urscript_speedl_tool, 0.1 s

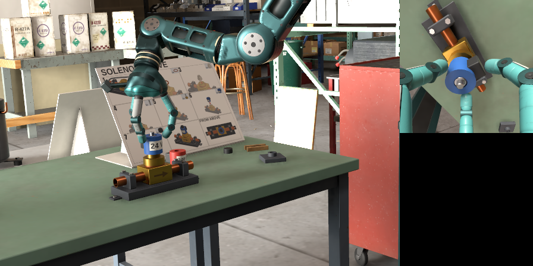R -135 309 1546, 1 100 2, 38 -2 93, 58, tips 0 -37 153, 32 19 153, -32 19 153. Base. Camera 444, -1 20 98, 100 5 0

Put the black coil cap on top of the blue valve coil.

speedl(in_tool([0.005, 0.021, -0.135, 0.05, 0.09, 0.09]), a=5)
rq_move(177)
set_thumb([0.000, 0.000, 0.000])
set_index([0.025, 0.007, 0.000])
set_middle([-0.025, 0.007, 0.000])
set_base([0.000, 0.000, 0.00])
